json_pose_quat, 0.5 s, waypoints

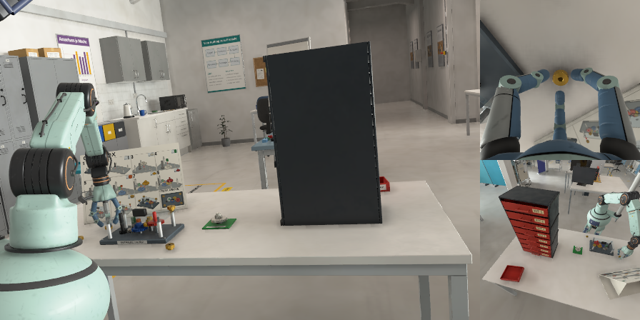R 383 441 28, 0 -1 -100, 50 86 -1, 40, tips 0 -28 146, 25 14 146, -24 14 146. Base. Camera -524 -1008 472, 75 64 -16, 63 -77 -12
{"arm": {"position": [0.383, 0.441, 0.028], "rotation": [0.000, -0.260, -0.966, 0.006], "gripper": 0.040, "thumb": [0.000, -0.028, 0.146], "index": [0.025, 0.014, 0.146], "middle": [-0.024, 0.014, 0.146]}, "base": [0.000, 0.000, 0.000]}

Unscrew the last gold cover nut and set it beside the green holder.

{"arm": {"position": [0.397, 0.401, 0.096], "rotation": [-0.001, -0.658, -0.753, 0.004], "index": [0.024, 0.014, 0.147], "middle": [-0.025, 0.014, 0.146]}}
